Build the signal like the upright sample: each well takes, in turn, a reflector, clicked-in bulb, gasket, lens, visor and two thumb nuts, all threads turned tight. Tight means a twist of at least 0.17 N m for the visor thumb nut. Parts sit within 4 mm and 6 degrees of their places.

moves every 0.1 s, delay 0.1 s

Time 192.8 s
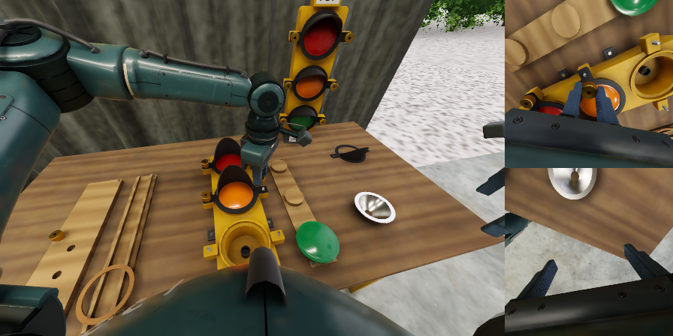C544 R615577294500600500566500575110e633545225 L505587324500600500455500411023e432519310 E503544

L499500500500500500500
L500502500
L503510502
L506519504
L505519504
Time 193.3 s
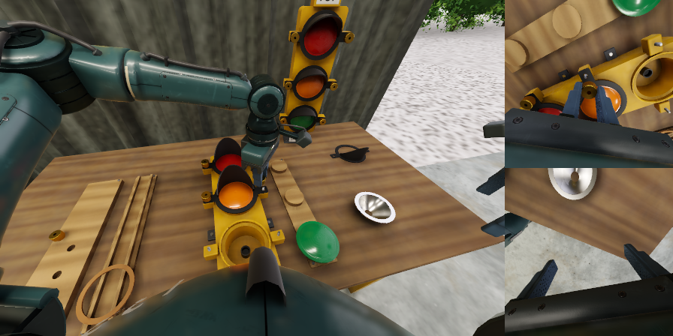C544 R615577294500600500566500575110e633545225 L505589325500600500455500410023e432520310 E503544

L503513501
L500506500
L499503500
hold
hold
L499503500
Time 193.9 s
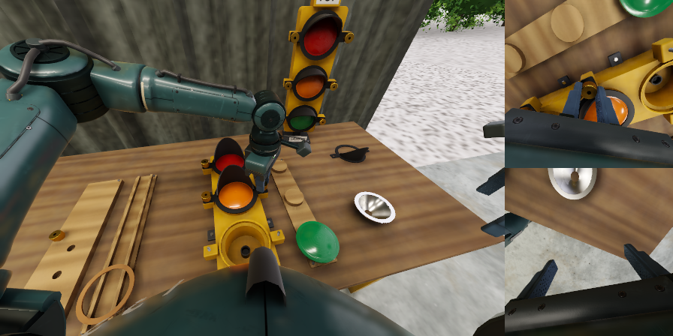C544 R615577294500600500566500575110e633545225 L507595326500600500455501411023e434523312 E503544

L499505500500504501500
L499504500500523501500
L499503501500543500500e498505501
L499503501500554500500
L499503501500556500500
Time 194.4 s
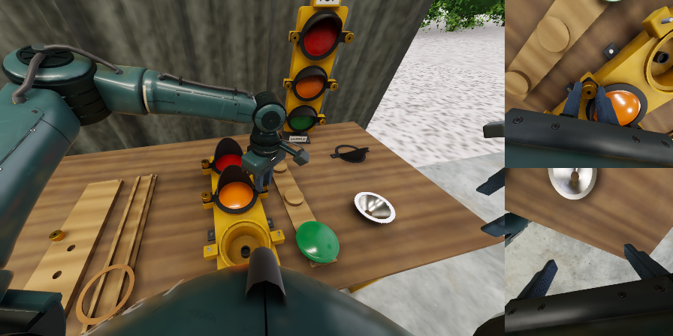C544 R615577294500600500566500575110e633545225 L507596326500600501422501437023e434525312 E503544

L499503500500556500500e498506501
L499503500500556500500
L499503500500556500500
L499503500500557500500e498506501
L499503500500556500500
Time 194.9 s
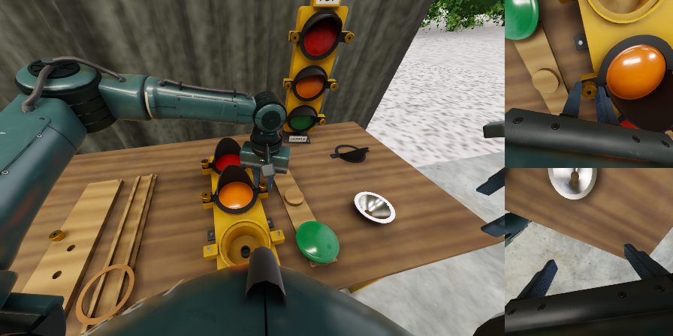C544 R615577294500600500566500575110e633545225 L507596326500600500406500535023e433528313 E503544

L498503500500557500500
L498503500500556500500e499506501
L498503500500556500500
L498503500500556500500
L498503500500557500500e498504500
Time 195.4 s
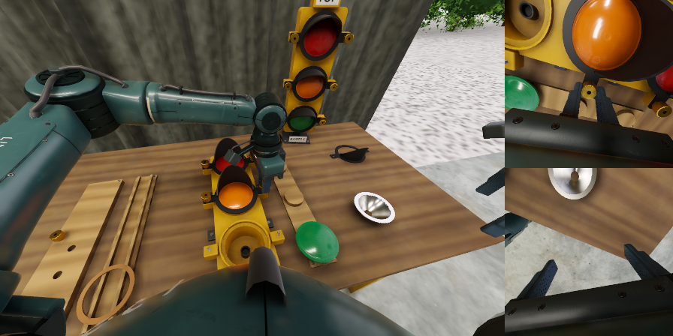C544 R615577294500600500566500575110e633545225 L507596326500600500482500598023e433531313 E503544

L498503500500557500500
L498503500500556500500
L498503500500556500500e500505501
L498503500500556500500
L497503500500556500500
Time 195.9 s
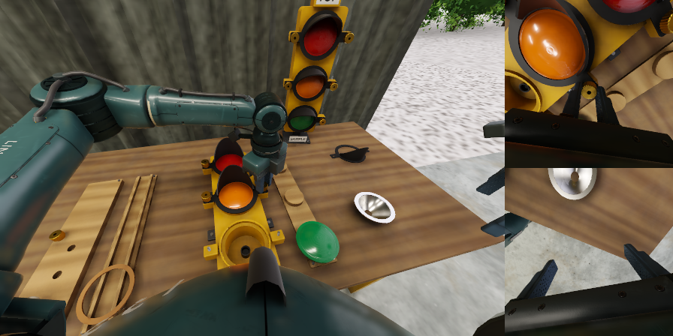C544 R615577294500600500566500575110e633546225 L507596325500600500576500565023e433534314 E503544

L497503500500557500500e499503500
L498503501500557500500
L498502501500556500500
L498502501500556500500e498502500
L498502501500556500500
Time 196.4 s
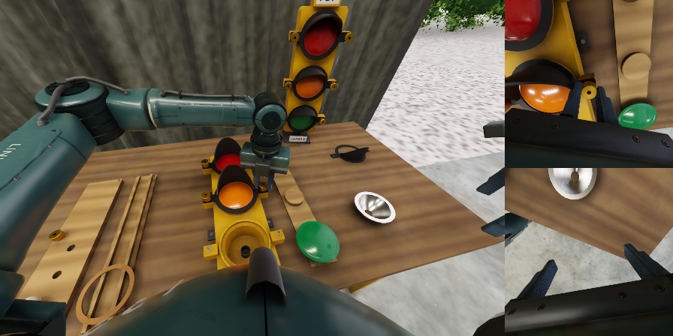C544 R615577294500600500566500575110e633545225 L507596325500600500594500467023e433535314 E503544

L498502501500556500500
L498502501500552499500e498503500
L498502501500533499500
L498502501500513500500
hold
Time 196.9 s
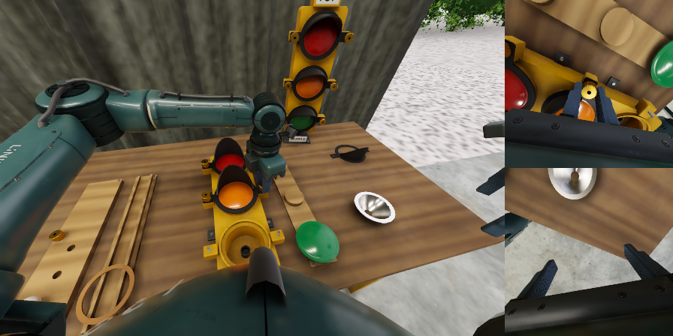C544 R615577294500600500566500575110e633545225 L507596325500600501541500409023e432536314 E503544

hold
L499502501500499500510
L499502501500495500507
L500502501500476500500
L500500500500456500500
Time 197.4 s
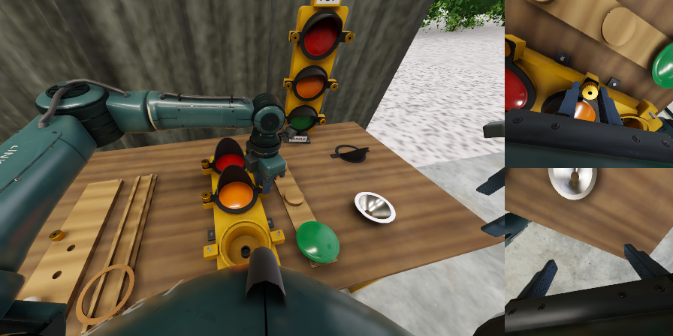C544 R615577294500600500566500575110e633545225 L507597326500600500548500412030e432536314 E503544

L500500500500447500500e502496500
L500500500500445500500
L500500500500444500500
L500500497499444501500
L499501495499444501500e502497500
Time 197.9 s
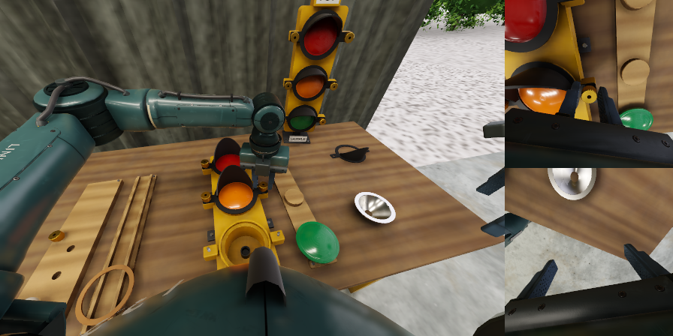C544 R615577294500600500566500575110e633545224 L507596326501600501600500493029e432535313 E503544

L499501497499444500500e499493499
L499500499499444500500
L499500497499444501500
L499501496499444501500
L499500499500444500500e501497500
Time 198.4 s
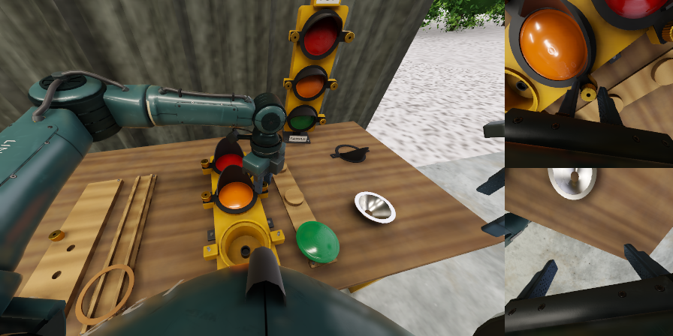C544 R615577294500600500566500575110e633545225 L507596326500600501557499582030e433533313 E503544

L500500501500444500500
L500500501500444500500e500493499
L500500500500444500500
L500500500500444500500
L501500500500444500500
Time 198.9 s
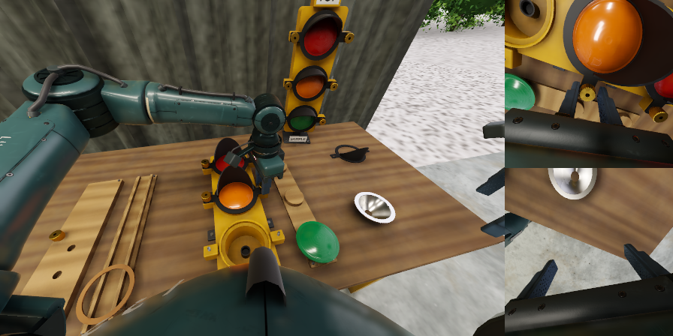C544 R615577294500600500566500575110e633545225 L507597326500600501458499591030e433531313 E503544

L500500500500443500500e501494499
L500500500500444500500
L500500499500444500500
L500500498499445500500e501494499
L499501496499443500500
